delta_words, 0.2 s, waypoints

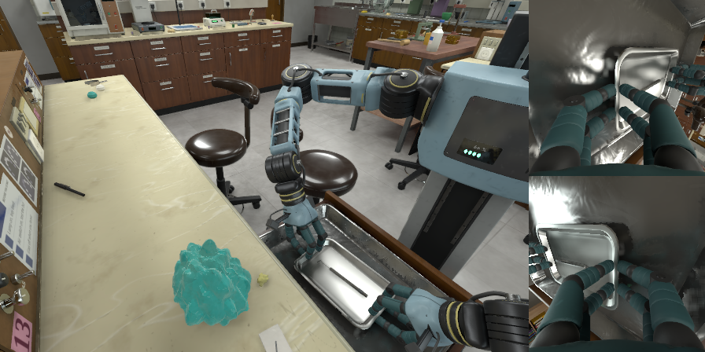R 118 531 407, 32 87 -38, -56 50 66, 1, tips 19 -10 131, 19 6 129, -19 6 129, -19 -11 131. L 244 529 256, -41 77 49, -49 -64 59, 1, tips 19 10 131, 19 -7 130, -19 -7 130, -19 11 131. Camera 1263, 0 60 80, 100 -1 0

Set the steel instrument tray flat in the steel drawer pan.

R down 1 tipaway 0 open 34t500483499i500522501m500522501r500484499 L down 1 tipaway 0 open 34t500517499i500479500m500479500r500517499
